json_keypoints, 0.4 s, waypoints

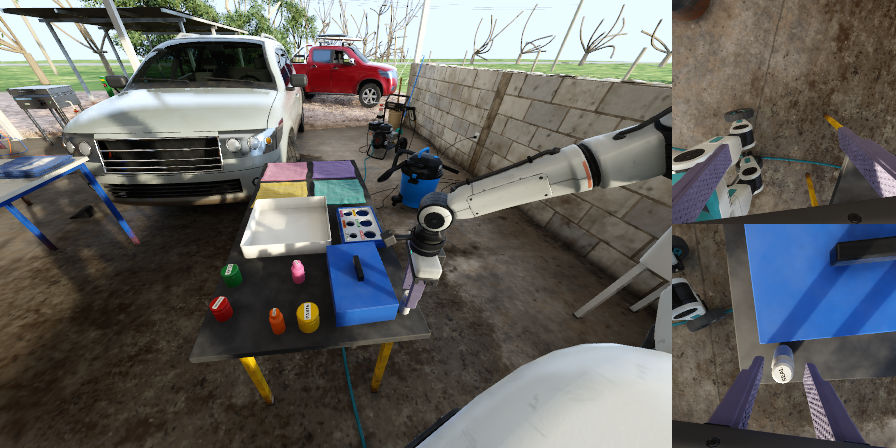R 367 -380 75, -1 0 -100, 82 -57 -1, 48. L 320 320 338, 0 0 -100, 100 0 0, 128. Base. Head -29 37. Camera 146 -42 575, 70 -38 -61, -48 -88 0
{"right": {"points": [367.2, -380.2, 195.1, 338.7, -360.2, 75.3, 394.5, -399.1, 74.8]}, "left": {"points": [320.0, 320.4, 458.0, 393.8, 320.2, 337.9, 245.8, 320.6, 338.1]}, "base": [0.0, 0.0, 0.000], "head": [-0.500, 0.650]}

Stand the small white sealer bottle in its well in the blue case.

{"right": {"points": [366.7, -380.4, 168.5, 338.7, -360.3, 48.6, 394.5, -399.2, 48.3]}, "left": {"points": [319.9, 320.5, 458.0, 393.8, 320.0, 337.9, 245.8, 320.8, 338.1]}, "head": [-0.499, 0.652]}
